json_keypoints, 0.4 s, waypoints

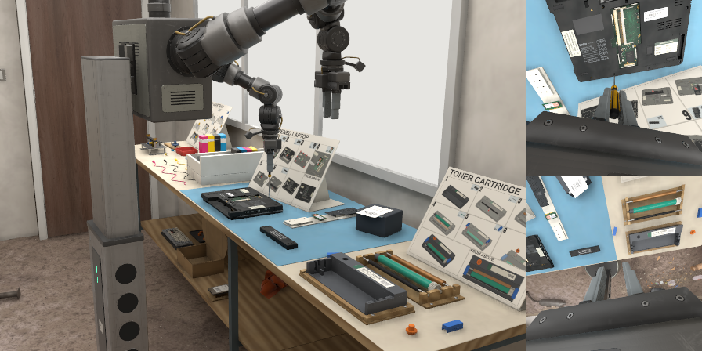R 448 -291 1242, 0 0 -100, -1 -100 0, 30. L 565 270 957, 0 0 -100, 44 90 0, 14. Base. Camera -498 -1609 1457, 47 85 -24, 88 -48 0
{"right": {"points": [447.8, -290.8, 1362.0, 448.2, -265.9, 1241.9, 447.9, -315.8, 1242.0]}, "left": {"points": [565.0, 269.7, 1076.8, 572.5, 284.9, 956.9, 557.7, 254.7, 956.8]}, "base": [0.0, 0.0, 0.000]}

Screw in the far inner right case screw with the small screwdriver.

{"right": {"points": [449.1, -290.5, 1361.5, 449.4, -265.7, 1241.5, 449.1, -315.6, 1241.6]}, "left": {"points": [562.3, 267.1, 1073.6, 572.3, 270.1, 953.7, 553.0, 264.7, 953.6]}}
